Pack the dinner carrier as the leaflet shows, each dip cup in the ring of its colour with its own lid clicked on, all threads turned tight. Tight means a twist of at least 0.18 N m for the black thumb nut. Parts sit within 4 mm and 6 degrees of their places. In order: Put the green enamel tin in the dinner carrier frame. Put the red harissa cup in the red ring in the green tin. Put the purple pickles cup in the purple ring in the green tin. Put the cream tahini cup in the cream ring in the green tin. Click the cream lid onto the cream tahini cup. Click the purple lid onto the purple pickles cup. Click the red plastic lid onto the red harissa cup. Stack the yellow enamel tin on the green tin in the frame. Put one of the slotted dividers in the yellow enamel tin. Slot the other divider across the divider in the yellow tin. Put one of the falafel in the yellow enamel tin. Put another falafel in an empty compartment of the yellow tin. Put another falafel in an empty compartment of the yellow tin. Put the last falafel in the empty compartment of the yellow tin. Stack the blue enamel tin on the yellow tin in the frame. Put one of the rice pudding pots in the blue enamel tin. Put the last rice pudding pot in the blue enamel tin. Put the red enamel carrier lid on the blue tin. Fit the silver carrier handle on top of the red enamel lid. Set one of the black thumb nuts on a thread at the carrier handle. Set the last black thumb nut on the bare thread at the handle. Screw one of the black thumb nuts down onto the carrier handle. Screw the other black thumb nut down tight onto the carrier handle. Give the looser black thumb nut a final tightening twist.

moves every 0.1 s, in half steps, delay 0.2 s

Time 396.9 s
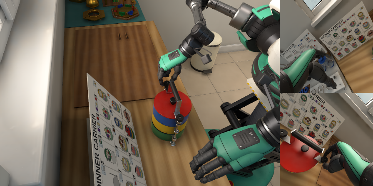C548 R531656404501600498402501482010t511529624i519565626m506544571r490540563l478541557e568612495 L549624308501600499598499518096t515512623i521394624m504394625r487393622l472396602e636626285

Rt503496500i499504500
Rt501495500i499504500
Rt496497500i504503500
Rt488501500i511499500
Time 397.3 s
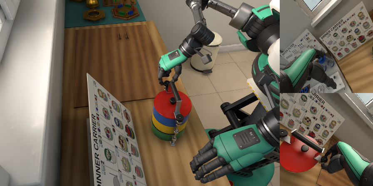C548 R531655403501600498402501482015t516526625i515568626m506544571r490540563l478541557e568612495 L549624308501600499598499518096t515512623i521394624m504394625r487393622l472396602e636626285

Rt484506500i516495500
Rt486508500i514492500
Rt494509499i506492499
Rt502510499i498491498
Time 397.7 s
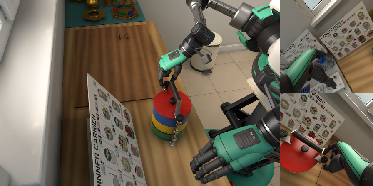C548 R531655403501600498402501482013t503527625i528567626m506544571r490540563l478541557e568611495 L549624308501600499598499518096t515512623i521394624m504394625r487393622l472396602e636626285

Rt508511499i494489498
Rt509506500i495492498
Ri495494498
Rt509504500i495495498
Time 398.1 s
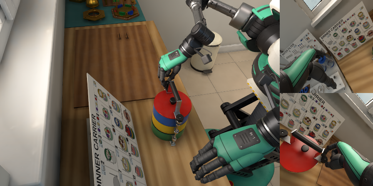C548 R531655403501600498402501482000t501536624i530559625m506544571r490540563l478541557e568611495 L549624308501600499598499518096t515512623i521394624m504394625r487393622l472396602e636626285

Rt509504499i494495498
Rt510505498i493495497
Rt511505497i493494497
Rt511506497i493493497
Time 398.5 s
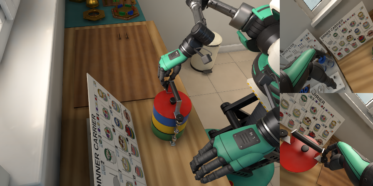C548 R531655403501600498402501482004t504533625i526561626m506544571r490540563l478541557e568611495 L549624308501600499598499518096t515512623i521394624m504394625r487393622l472396602e636626285

R502500501t510508498i494492498
Rt509509498
Rt505499500i497501500
Rt503496500i499503500
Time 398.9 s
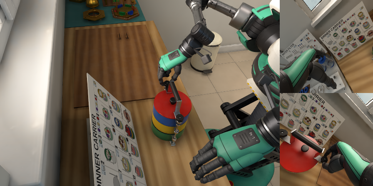C548 R531656403501600498402501482010t513530624i517565626m506544571r490540563l478541557e568612495 L549624308501600499598499518096t515512623i521394624m504394625r487393622l472396602e636626285

Rt502495500i499505500
Rt498496500i501504500
Rt491499500i508501500
Rt485504500i514496500
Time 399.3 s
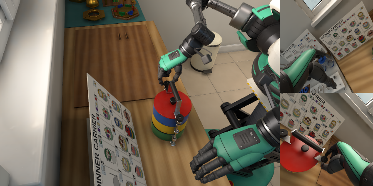C548 R531656403501600498402501482016t517526625i515569626m506544571r490540563l478541557e568612495 L549624308501600499598499518096t515512623i521394624m504394625r487393622l472396602e636626285

Rt483508500i515493500
Rt490509499i509492499
Rt499509499i501491499
Rt507510499i496490498
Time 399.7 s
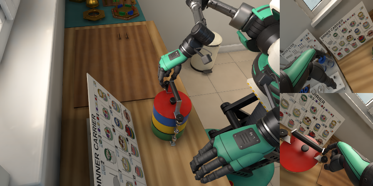C548 R531656404501600498402501482013t502528625i528566626m506544571r490540563l478541557e568612495 L549624308501600499598499518096t515512623i521394624m504394625r487393622l472396602e636626285

Rt508509499i494490498
Rt508505500i495493498
Rt508504500i495494498
Rt509504499i495495497
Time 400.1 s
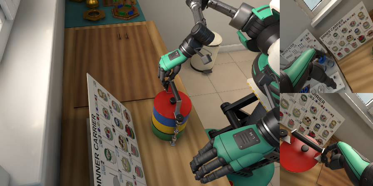C548 R531656403501600498402501482000t502536624i529559626m506544571r490540563l478541557e568612495 L549624308501600499598499518096t515512623i521394624m504394625r487393622l472396602e636626285

Rt510504498i494495497
Rt511504498i493495497
Rt511505498i492494498
Rt511507498i493493498
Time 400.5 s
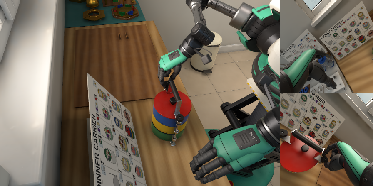C548 R531656403501600498402501482005t505533624i525562625m506544571r490540563l478541557e568612495 L549624308501600499598499518096t515512623i521394624m504394625r487393622l472396602e636626285

Rt510508498i494492498
Rt508509497
Rt504498500i498502500
Rt502495500i499504500
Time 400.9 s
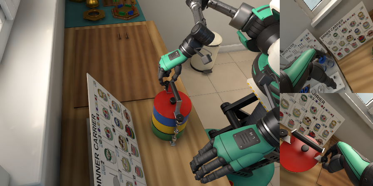C548 R531656403501600498402501482010t513529625i517565626m506544571r490540563l478541557e568612495 L549624308501600499598499518096t515512623i521394624m504394625r487393622l472396602e636626285

Rt500495500i500505500
Rt494497500i505503500
Rt487502500i512499500
R500500500t484507500i516494500
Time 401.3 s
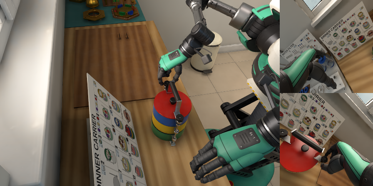C548 R531656404501600498402501482017t516525625i515569626m506544571r490540563l478541557e568612495 L549624308501600499598499518096t515512623i521394624m504394625r487393622l472396602e636626285

Rt487509500i512491500
Rt495509499i504491499
Rt504510499i497490498
Rt508511499i494490498
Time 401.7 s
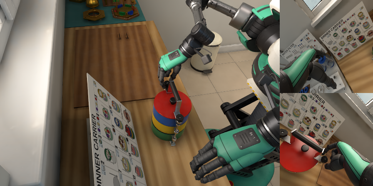C548 R531656403501600498402501482010t500529625i531565626m506544571r490540563l478541557e568612495 L549624308501600499598499518096t515512623i521394624m504394625r487393622l472396602e636626285

Rt509506500i495492498
Ri495493498
Rt509504499i495494497
Rt510504499i494494497
Rt511504498i493494497
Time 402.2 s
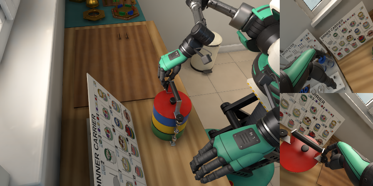C548 R531656403501600498402501482002t501535625i529560626m506544571r490540563l478541557e568612495 L549624308501600499598499518096t515512623i521394624m504394625r487393622l472396602e636626285

Rt512505498i492493497
Rt512506498i493492497
Rt511508497i494491497
Rt509509497
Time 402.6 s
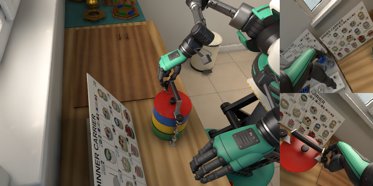C548 R531656403501600498402501482008t507531624i522564626m506544571r490540563l478541557e568612495 L549624308501600499598499518096t515512623i521394624m504394625r487393622l472396602e636626285

Rt504499500i497501500
Rt502496500i499504500
Rt501495500i499505500
Rt497496500i503503500
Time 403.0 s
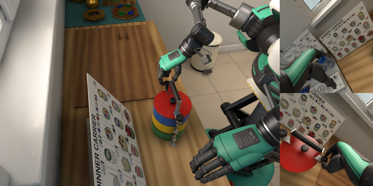C548 R531656404501600498402501482010t515529624i515565625m506544571r490540563l478541557e568612495 L549624308501600499598499518096t515512623i521394624m504394625r487393622l472396602e636626285

Rt490500500i510500500
Rt484505500i515495500
Rt484508500i514492500
Rt492509500i508492500
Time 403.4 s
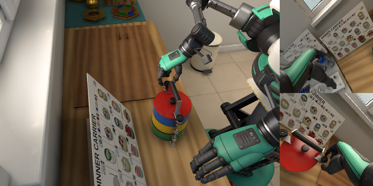C548 R532656403501600498402501482018t515524624i516570626m506544571r490540563l478541557e568612495 L549624308501600499598499518096t515512623i521394624m504394625r487393622l472396602e636626285

Rt501510500i500491499
Rt507511499i494490498
Rt508510499i493490497
Rt508504499i495494498
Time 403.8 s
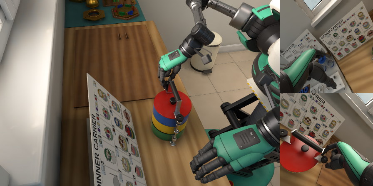C548 R531656403501600498402501482006t498532625i532562626m506544571r490540563l478541557e568612495 L549624308501600499598499518096t515512623i521394624m504394625r487393622l472396602e636626285

Rt509503500
Rt510503499i495495498
Rt510504498i494495497
Rt511505498i493495497
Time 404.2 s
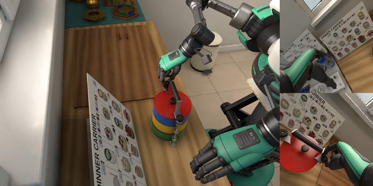C548 R531656403501600498402501482002t502535624i528559626m506544571r490540563l478541557e568612495 L549624308501600500598499518096t515512623i521394624m504394625r487393622l472396602e636626285

Rt511506498i493494497
Rt511507498i493493498
Ri495492498
Rt507509497
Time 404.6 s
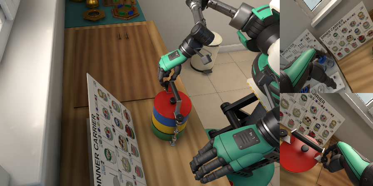C548 R531656403501600498402501482007t508531624i523563625m506544571r490540563l478541557e568612495 L549624308501600499598499518096t515512623i521394624m504394625r487393622l472396602e636626285

Rt503497500i498503500
Rt502495500i498505500
Rt500495500i500505500
Rt493497500i507502500
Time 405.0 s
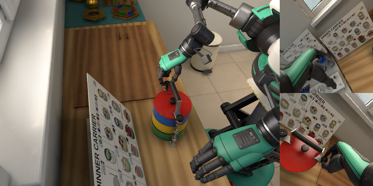C548 R531656404501600498402501482011t515529624i516565626m506544571r490540563l478541557e568612495 L549624308501600499598499518096t515512623i521394624m504394625r487393622l472396602e636626285

R500500500t486502500i513498500
Rt483507500i515493500
Rt488509500i511492500
Rt497510499i503491499
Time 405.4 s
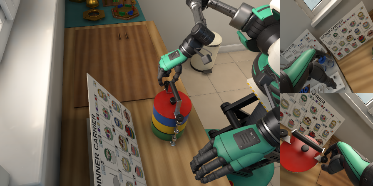C548 R531656403501600498402501482018t512524625i519570626m506544571r490540563l478541557e568612495 L549624308501600499598499518096t515512623i521394624m504394625r487393622l472396602e636626285

Rt505511499i496490498
Rt509511499i494490497
Rt509505500i495493498
Ri495494498
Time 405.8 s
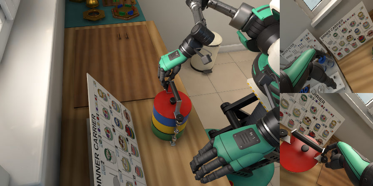C548 R531656403501600498402501482001t500536624i531559625m506544571r490540563l478541557e568612495 L549624308501600499598499518096t515512623i521394624m504394625r487393622l472396602e636626285

Rt509504499i495494498
Rt510504499i494495498
Rt511504498i493495497
Rt512505498i492494497
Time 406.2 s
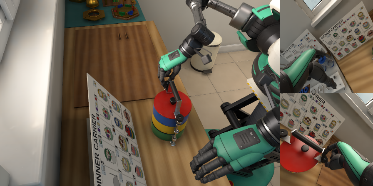C548 R531656403501600498402501482002t502535624i528560626m506544571r490540563l478541557e568612495 L549624308501600499598499518096t515512623i521394624m504394625r487393622l472396602e636626285

Rt512507497i493493497
Rt511509497i494492497
Ri497491498
Rt505499500i498501500
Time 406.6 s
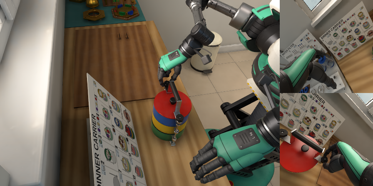C548 R531656403501600498402501482010t510529624i519565626m506544571r490540563l478541557e568612495 L549624308501600499598499518096t515512623i521394624m504394625r487393622l472396602e636626285

Rt503496500i499504500
Rt502495500i500505500
Rt496497500i504503500
Rt488501500i511499500
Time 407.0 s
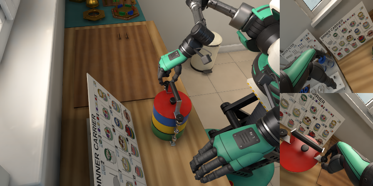C548 R531656404501600498402501482014t515527624i515567626m506544571r490540563l478541557e568612495 L549624308501600499598499518096t515512623i521394624m504394625r487393622l472396602e636626285

Rt483506500i515494500
Rt485508500i514492500
Rt493509500i506492500
Rt503510500i499491499
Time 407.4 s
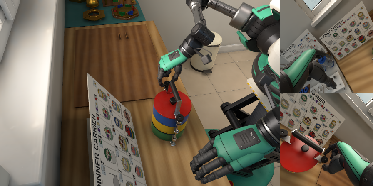C548 R531656403501600498402501482017t509525624i522569626m506544571r490540563l478541557e568612495 L549624308501600499598499518096t515512623i521394624m504394625r487393622l472396602e636626285

Rt509511499i494489498
Rt510507500i494492498
Ri495494498
Rt509504499i495494497
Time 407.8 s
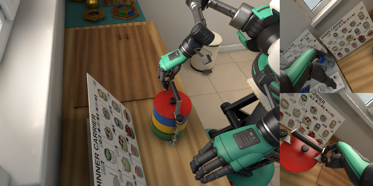C548 R531656403501600498402501482001t500535625i531559626m506544571r490540563l478541557e568612495 L549624308501600499598499518096t515512623i521394624m504394625r487393622l472396602e636626285

Rt509505498i494494497
Rt510505498i493494497
Rt511505498i493494497
Rt511507497i493493497
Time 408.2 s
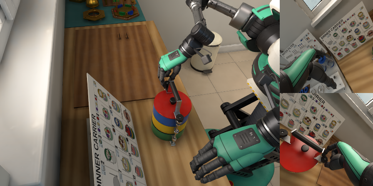C548 R531656403501600498402501482004t504534625i527561626m506544571r490540563l478541557e568612495 L549624308501600499598499518096t515512623i521394624m504394625r487393622l472396602e636626285

Rt511508497i494492497
Rt509509497
Rt505499500i497501500
Rt502497500i498504500
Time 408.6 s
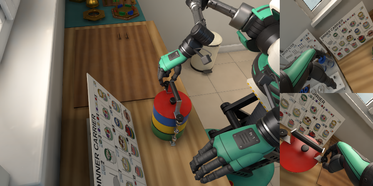C548 R531656403501600498402501482009t511530624i519564626m506544571r490540563l478541557e568612495 L549624308501600499598499518096t515512623i521394624m504394625r487393622l472396602e636626285

Rt502495500i499506500
Rt498496500i501504500
Rt491499500i508501500
Rt485504500i514496500
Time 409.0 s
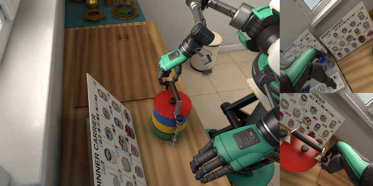C548 R531656403501600498402501482015t516527624i515568625m506544571r490540563l478541557e568612495 L549624308501600499598499518096t515512623i521394624m504394625r487393622l472396602e636626285

Rt484508500i515492500
Rt490509500i509492500
Rt499509499i501491499
Rt506510499i495490498
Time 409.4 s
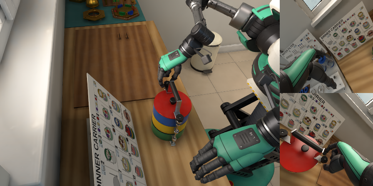C548 R531656403501600498402501482013t502528625i528566626m506544571r490540563l478541557e568612495 L549624308501600499598499518096t515512623i521394624m504394625r487393622l472396602e636626285

Rt509510499i494490498
Rt508505500i495494498
Rt508504500
Rt509504499i495495497
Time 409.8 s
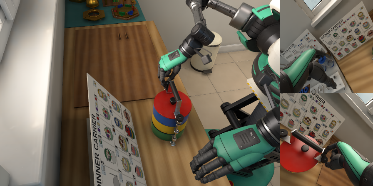C548 R531656403501600498402501482000t501536624i529559625m506544571r490540563l478541557e568612495 L549624308501600499598499518096t515512623i521394624m504394625r487393622l472396602e636626285

Rt510504499i494495498
Rt511504498i493495497
Rt512505498i493494498
Rt511507497i493493497
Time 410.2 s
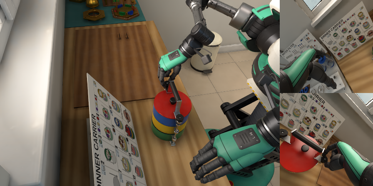C548 R531656403501600498402501482004t504534624i526561625m506544571r490540563l478541557e568612495 L549624308501600499598499518096t515512623i521394624m504394625r487393622l472396602e636626285

Rt510508498
Ri497491498
Rt504498500i498502500
Rt502495499i498505500
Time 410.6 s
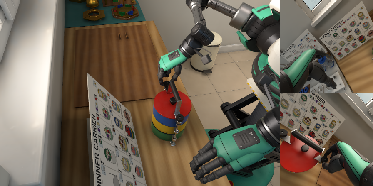C548 R531656403501600498402501482010t513529624i517565625m506544571r490540563l478541557e568612495 L549624308501600499598499518096t515512623i521394624m504394625r487393622l472396602e636626285

Rt501495500i500505500
Rt494497500i505503500
Rt487502500i512499500
Rt483507500i515494500
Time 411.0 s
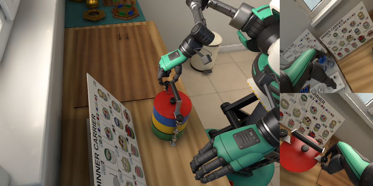C548 R531656403501600498402501482016t516525624i515569625m506544571r490540563l478541557e568612495 L549624308501600499598499518096t515512623i521394624m504394625r487393622l472396602e636626285

Rt487509500i512492500
Rt496509500i505491500
Rt504510499i497490498
Rt509511499i494489497
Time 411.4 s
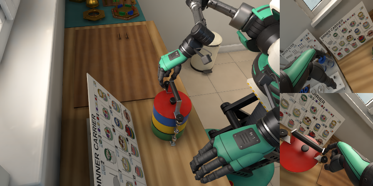C548 R531656403501600498402501482012t501528625i529566626m506544571r490540563l478541557e568612495 L549624308501600499598499518096t515512623i521394624m504394625r487393622l472396602e636626285

Rt509506500i495493498
Ri495494498
Rt509504499i495494498
Rt510504498i494494497
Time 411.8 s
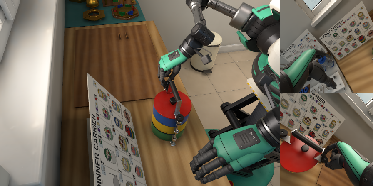C548 R531656403501600498402501482001t502535625i529559626m506544571r490540563l478541557e568612495 L549624308501600499598499518096t515512623i521394624m504394625r487393622l472396602e636626285

Rt511505498i493494497
Rt512506498i493494497
Rt512507498i493493498
Rt511509497i494492497
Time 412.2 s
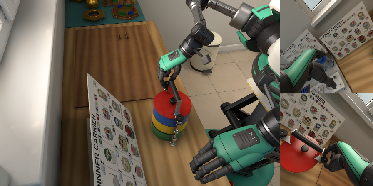C548 R531656403501600498402501482007t506531624i524563626m506544571r490540563l478541557e568612495 L549624308501600499598499518096t515512623i521394624m504394625r487393622l472396602e636626285

Rt510510497
Rt505499500i497501500
Rt503496500i499504500
Rt502495500i499505500
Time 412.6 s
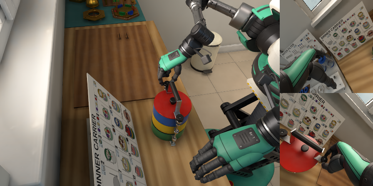C548 R531656404501600498402501482011t515529624i516565625m506544571r490540563l478541557e568612495 L549624308501600499598499518096t515512623i521394624m504394625r487393622l472396602e636626285

Rt497497500i502503500
R500500500t489500500i509500500
Rt484505500i515495500
Rt485508500i515492500
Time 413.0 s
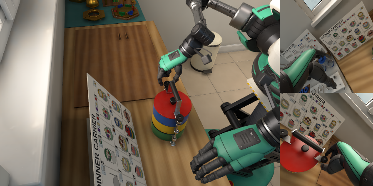C548 R531656403501600498402501482018t515524625i516570626m506544571r490540563l478541557e568612495 L549624308501600499598499518096t515512623i521394624m504394625r487393622l472396602e636626285

Rt492509500i508492500
Rt501510500i500491499
Rt507511499i494490498
Rt508510498i493490497
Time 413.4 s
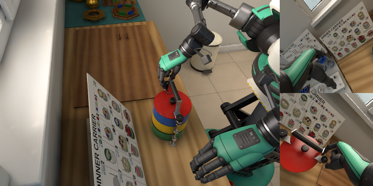C548 R531656403501600498402501482006t498532625i532562626m506544571r490540563l478541557e568612495 L549624308501600499598499518096t515512623i521394624m504394625r487393622l472396602e636626285

Rt508505499i495494498
Rt509504500
Rt510504499i495495497
Rt511505498i494495497
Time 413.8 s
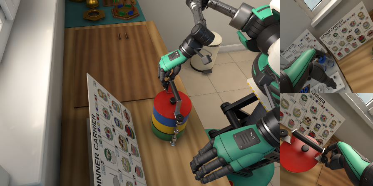C548 R531656403501600498402501482002t502535624i528559626m506544571r490540563l478541557e568612495 L549624308501600500598499518096t515512623i521394624m504394625r487393622l472396602e636626285

Rt511505498i493495498
Rt511506498i493494498
Rt510508498i493493498
Rt509509497
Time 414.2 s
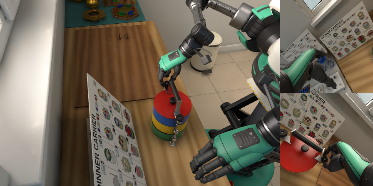C548 R531656403501600498402501482008t508531624i522563626m506544571r490540563l478541557e568612495 L549624308501600499598499518096t515512623i521394624m504394625r487393622l472396602e636626285

Rt507510497
Rt503497499i498503500
Rt502495500i499506500
Rt499495500i500505500
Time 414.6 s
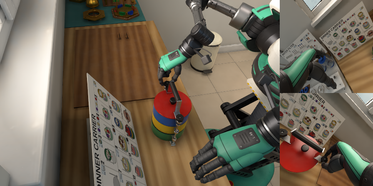C548 R531656403501600498402501482010t515529625i516565626m506544571r490540563l478541557e568612495 L549624308501600499598499518096t515512623i521394624m504394625r487393622l472396602e636626285

Rt493498500i507503500
Rt486502500i513497500
Rt483507500i515493500
Rt488509500i510492500
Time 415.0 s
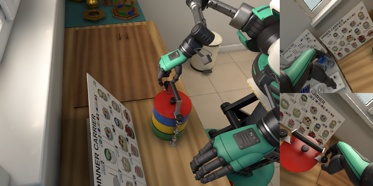C548 R531656403501600498402501482017t512525624i519570626m506544571r490540563l478541557e568612495 L549624308501600499598499518096t515512623i521394624m504394625r487393622l472396602e636626285

Rt497510500i503492499
Rt506511499i497490498
Rt509510499i494489498
Rt509505499i495493498
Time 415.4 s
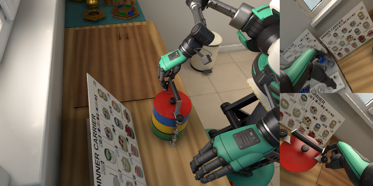C548 R531656403501600498402501482003t499534625i531560625m506544571r490540563l478541557e568612495 L549624308501600499598499518096t515512623i521394624m504394625r487393622l472396602e636626285

Ri495494498
Rt509504499i495495497
Rt510504499i494495498
Rt511505498i493495497
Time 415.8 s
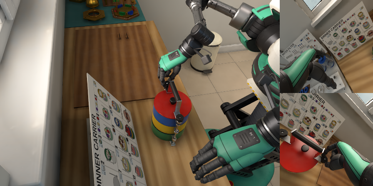C548 R531656403501600498402501482002t502535624i528559626m506544571r490540563l478541557e568612495 L549624308501600499598499518096t515512623i521394624m504394625r487393622l472396602e636626285

Rt512505498i493494497
Rt512507497i493493497
Rt511508498i494492498
hold
